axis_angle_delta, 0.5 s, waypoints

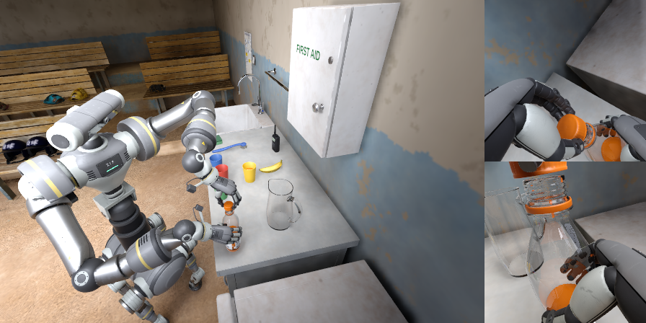R 611 149 117, -13 74 -65, 98 17 0, 49, tips 12 7 104, 18 70 106, 4 68 106, -10 68 102, -23 68 92. L 614 142 250, 0 0 -100, -89 -45 0, 27, tips 13 -19 104, 21 -58 105, 5 -59 105, -8 -35 48, -18 -34 43. Camera 993 -264 820, -49 66 -57, 83 56 -7

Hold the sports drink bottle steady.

right position: 0.0 0.0 0.0; gripper: 3.4; thumb: -0.1 1.7 -0.1; index: 0.0 -0.1 0.0; middle: 0.0 -1.5 -0.3; little: 0.0 0.0 0.0
left position: 0.1 0.0 -0.5; rotation: -0.01 -0.08 1.00 0.5; gripper: 1.2; thumb: 0.2 -2.2 -0.7; index: -0.2 1.0 -0.3; middle: 0.0 1.2 -0.4; ring: 0.0 -0.1 -0.1; little: 0.0 -0.1 -0.1
